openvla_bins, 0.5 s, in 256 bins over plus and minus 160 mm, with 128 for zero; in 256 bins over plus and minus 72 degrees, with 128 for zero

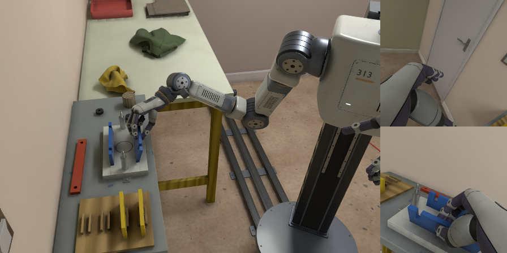R -165 30 1122, -21 97 14, -88 -12 -46, 4, tips 17 40 123, 21 61 125, 3 58 123, -10 40 66, -21 39 60. L 328 44 656, -83 45 33, -3 -62 78, 96, tips 15 12 123, 21 -106 124, 4 -106 125, -13 -107 122, -28 -104 102. Base. Camera 811, 1 -77 -64

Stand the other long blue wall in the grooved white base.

119 130 128 132 141 113 0 128 128 128 128 128 128 128 128 128 128 128 128 128 128 128 128 128 128 128 128 128 255 128 128 128 128 128 128 128 128 128 128 128 128 128 128 128 128 128 128
